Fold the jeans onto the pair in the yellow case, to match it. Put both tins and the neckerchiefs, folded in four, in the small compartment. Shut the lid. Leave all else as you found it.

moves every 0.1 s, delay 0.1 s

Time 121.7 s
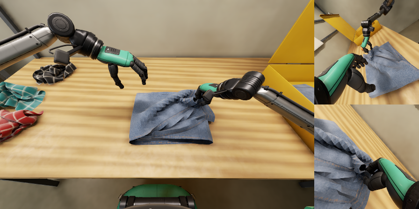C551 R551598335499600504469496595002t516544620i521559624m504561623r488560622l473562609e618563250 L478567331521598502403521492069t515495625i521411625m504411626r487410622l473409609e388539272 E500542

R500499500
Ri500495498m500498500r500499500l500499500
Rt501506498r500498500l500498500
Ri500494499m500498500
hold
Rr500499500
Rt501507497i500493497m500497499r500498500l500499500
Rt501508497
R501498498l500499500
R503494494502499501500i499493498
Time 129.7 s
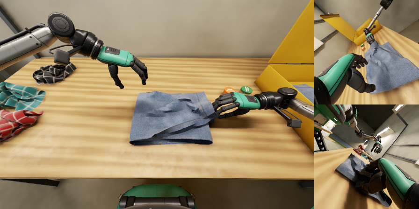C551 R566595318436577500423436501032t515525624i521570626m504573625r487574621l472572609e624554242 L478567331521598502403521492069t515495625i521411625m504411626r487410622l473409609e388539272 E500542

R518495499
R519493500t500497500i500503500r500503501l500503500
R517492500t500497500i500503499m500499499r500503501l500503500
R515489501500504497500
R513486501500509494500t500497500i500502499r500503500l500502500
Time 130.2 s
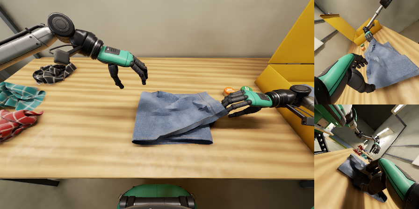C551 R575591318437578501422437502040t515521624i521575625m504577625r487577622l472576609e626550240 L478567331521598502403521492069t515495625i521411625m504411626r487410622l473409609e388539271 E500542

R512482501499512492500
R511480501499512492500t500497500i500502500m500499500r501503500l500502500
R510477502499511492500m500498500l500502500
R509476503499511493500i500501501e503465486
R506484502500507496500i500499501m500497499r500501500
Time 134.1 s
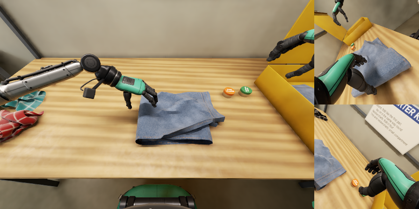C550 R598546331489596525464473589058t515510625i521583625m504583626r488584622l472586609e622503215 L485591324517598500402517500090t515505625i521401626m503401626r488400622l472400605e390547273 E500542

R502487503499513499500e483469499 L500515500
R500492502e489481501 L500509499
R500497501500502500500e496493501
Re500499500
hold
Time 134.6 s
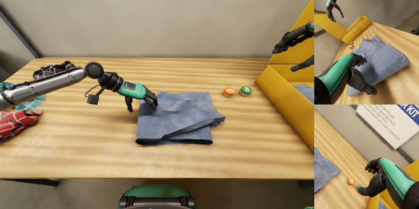C551 R599542332493597525475474593059t515510625i521584625m504584626r488585622l472587609e618494215 L486595324517598500402517500090t515505625i521401626m503401626r488400622l472400605e390548272 E500542

L500500500
hold
hold
R499499500
L501500500
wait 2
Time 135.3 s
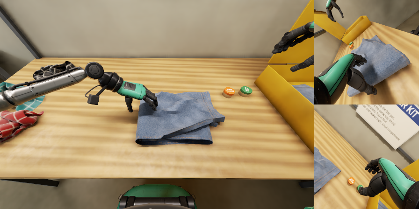C550 R598542332493596525475474593059t515510625i521584625m504584626r488585622l472587609e618494215 L486595324517598500402517500090t515505625i521401626m503401626r488400622l472400605e391548273 E500542

hold
L501505500500500499500
L501510500
L502513500500500499500
L502512500
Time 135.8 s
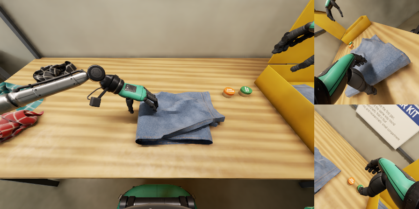C550 R598542332493596525475474593059t515510625i521584625m504584626r488585622l472587609e618494215 L486599324519598500402519500090t515505625i521401626m503401626r488400622l472400605e391550272 E500542

L502512500500500499500
L501512499
L501512500500500499500
L502512500
hold
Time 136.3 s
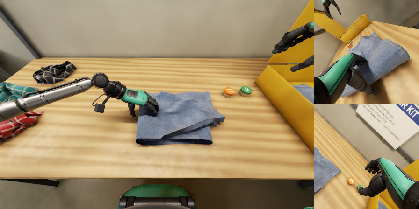C550 R598542332493596525475474593059t515510625i521584625m504584626r488585622l472587609e618494215 L487606324520598500402520500089t515505625i521401626m503401626r488400622l472400605e392553272 E500542

L501502499m501500500
hold
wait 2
L501500500500500499500t500498500i500502500m500502500r500502500l500501500
L502500500500500498500t500496501m500501500r500506500l500505502
L503500500500500498500t501485502i500508501m500504500
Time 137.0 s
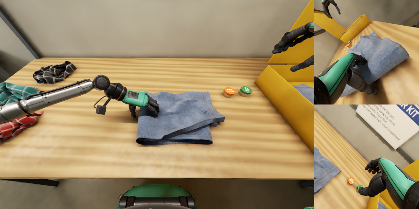C550 R598542332493596525475474593059t515510625i521584625m504584626r488585622l472587609e618494215 L488606324521598500402521500087t515504625i521402626m504402625r488401622l472401605e392554272 E500542

L503500500500500498500t500497500i500503500m500504500r500503500l500499500
L503501500500500498500t500500499i500503500m500505500r500503500l500501501
L503501500t500502498i500502499m500505500r500505500l500505502
L503501500500500498500i500503500m500505500l500503501
L503501500t500497500i500504500m500505500r499505500l500503501
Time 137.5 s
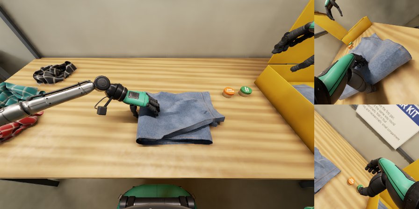C550 R598542332493596525475474593059t515510625i521584625m504584626r488585622l472587609e618494215 L490606324525597500403525500076t515499624i521408625m504409625r488409622l472407608e393555272 E500542

L503501500500500498500t500494500i500505500m500505500r499504500l500505501
L503502500500500497500m500505500r500505500l500508502
L502502500500500496500i500504500m500505500r500504500
L502502500500500496500t500494500i500505500m500505500r500505500l500506500
L503502500500500496500m500505500r500504500
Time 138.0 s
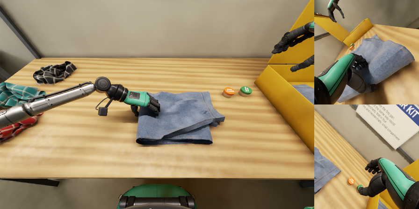C550 R598542332493596525475474593059t515510625i521584625m504584626r488585622l472587609e618494215 L491606324529596500404529501066t515496624i521414625m504415625r487416622l472414609e393557272 E500542

L504503500500500496500t500492500i500505500m500505500r500505500l500504500
L504503500500500496500i500505500m500505500r500504500l500503500
L503503500500500496500t500494500i500505500m500505500r500505500l500504500
L503503500500500495500t500494501i500505500m500505500
L503503500500500494500t500491501i500505500m500506500r500505500l500504500
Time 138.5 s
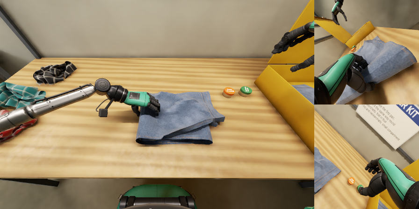C550 R598542332493596525475474593059t515510625i521584625m504584626r488585622l472587609e618494215 L493606324535594500406535501053t515490624i521421625m504422626r487423622l473421609e393559271 E500542

L503504499500500494500t500494501i500505500e500505497
L504504500500500494500t500493500i500505500m500505500r500505500l500505500
L504504500499500493500i500505500
L504505499499500493500t500492500i500505500m500505500r500504500l500505500
L504505499500500492500t500495500i500504500r500503500
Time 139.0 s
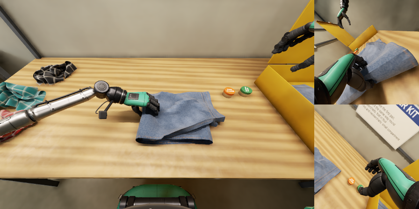C550 R598542332493596525475474593059t515510625i521584625m504584626r488585622l472587609e618494215 L494605325544590500410544500040t515483624i521429626m504428626r487429622l473427609e393561269 E500542

L504505499500500490500t500493500i500505500m500506500r500505500l500504500
L504505499500500489500t500499500
L504505499500500489500t501487497i500508498m500505498r500506500l500506500
L504505500500500493500t503475493i500514496m500508497r500506500l500506500
L503504500t504468489i500517494m500509496
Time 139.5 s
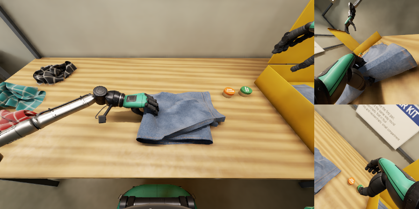C550 R598542332493596525475474593059t515510625i521584625m504584626r488585622l472587609e618494215 L495606324558581500419558500024t514474623i521435625m504435625r487436622l473434609e394567266 E500542

Lt503476492r500503500l500503500
L501501499500500499500t502484495i499512496m500506498r500503500l500503500
Lt501489497i499510497m500505499r500503500l500503500
Lt501493498i500508498r500504500l500503500
Lt501496500i500507499m500504500l500503500
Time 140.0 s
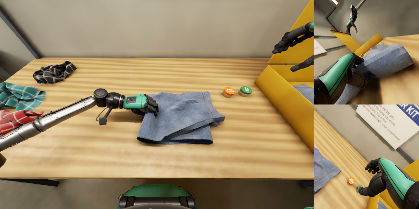C550 R598542332493596525475474593059t515510625i521584625m504584626r488585622l472587609e618494215 L496606324560580500420560500012t515465622i521438625m504438625r487441622l473440609e395568265 E500542

Lt501499501i500505500m500503500r500504499
Lt500499501
Lt500499500r500503499l500502500
Lr500503500
Lt500498500m500502500
hold
L501501499t501495499m500502500
L501500499t501491498i500505499m500503499r501502499l500501500
L502500500t502482495i500510497m500505498
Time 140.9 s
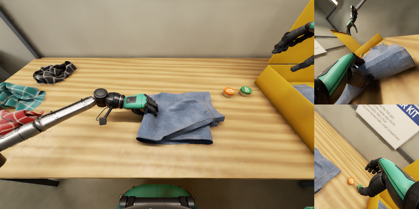C550 R598542332493596525475474593059t515510625i521584625m504584626r488585622l472587609e618494215 L496606324560580500420560500015t515471624i521440625m504441625r487444622l473443609e394568265 E500542

R500500500 L502500500t503473490i499515495m500508497r500503499
Lt503472489i499515494m501508497l500501500
Lt503475490
Lt503472489i500517494m501509497l500501500
Lt503470487i499518493m500510496r501503499l500501500
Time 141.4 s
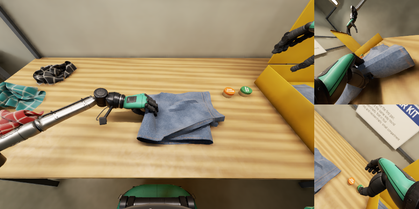C550 R598542332493596525475474593059t515510625i521584625m504584626r488585622l472587609e618494215 L496606324560580500420560500010t516467624i521442626m504442625r487445622l473445609e394568265 E500542

L501501500t503468486i499519492r501504499l500502500
Li499520492m500511496
hold
Lt503467485m501511495r500504499l500501500
Lt503466485i495519492m501512495r500504499l500502500
Lr500504499
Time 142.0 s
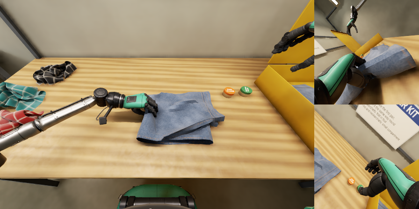C550 R598542332493596525475474593059t515510625i521584625m504584626r488585622l472587609e618494215 L496605324560580500420560500009t516467624i524443626m505443626r487447622l473447609e394568265 E500542

Li496520492
Lr501504499l500501500
Li498521491
Lt502464484i492518492m500513494r501507497l500501500
Ll500501500
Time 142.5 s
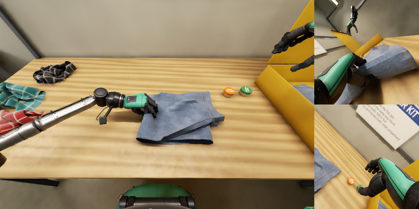C550 R598542332493596525475474593059t515510625i521584625m504584626r488585622l472587609e618494215 L496605324560580500420560500009t516468624i525444626m505443626r487448623l473449609e394568265 E500542

Li495520491
L500501500
L501497501
L502493501
L503489501
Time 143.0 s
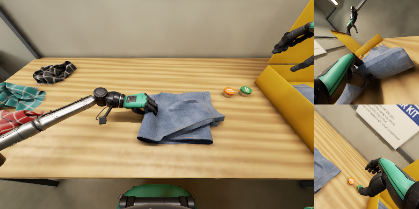C550 R598542332493596525475474593059t515510625i521584625m504584626r488585622l472587609e618494215 L496604324560580500420560501008t514467624i516443626m505444626r487450622l473450609e394567265 E500542

L503486500
L503485500e497492504
L503484500i503521491
L504483500500500501500
L505482500500500502500l500501500
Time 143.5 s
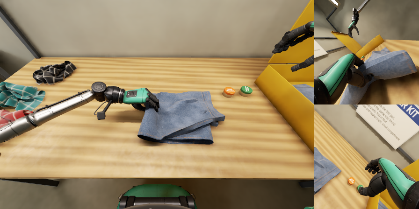C551 R598542332493596525475474593059t515510625i521584625m504584626r488585622l472587609e618494215 L498596324559581500419559501008t516467624i522443626m505444626r487450622l473450609e393563267 E500542

L505482500500500503500
L505481500500500503500
L506479500500500503500
L507479500500500503500
L507478500500500503500
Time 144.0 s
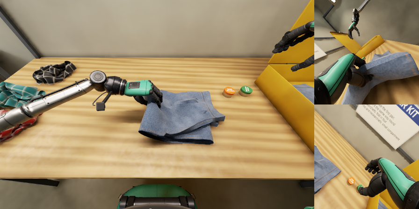C551 R598542332493596525475474593059t515510625i521584625m504584626r488585622l472587609e618494215 L501586324554584500416554501008t517468625i523444626m505444626r487450622l473450609e393558271 E500542

L507477500500500503500e501485509
L508476499500500503500e502484510
L508477499500500503500e503486509
L504484500
hold
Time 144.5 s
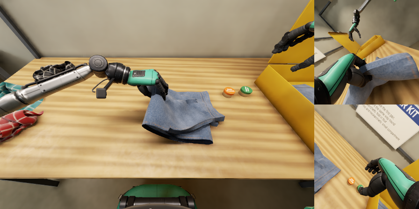C550 R598542332493596525475474593059t515510625i521584625m504584626r488585622l472587609e618494215 L505576324550587500413550501008t517468625i523444626m505444626r487450622l473450609e394552275 E500542

L499498500
hold
hold
hold
hold
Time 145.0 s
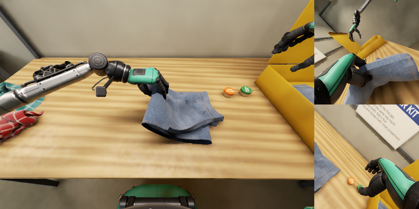C551 R598542332493596525475474593059t515510625i521584625m504584626r488585622l472587609e618494215 L505576324550586500414550501008t517468625i523444626m505444626r487450622l473450609e394552275 E500542

hold
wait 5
L504488499500500502500
L509477499500500503500
L511472499500500504500
L511473500500500504500
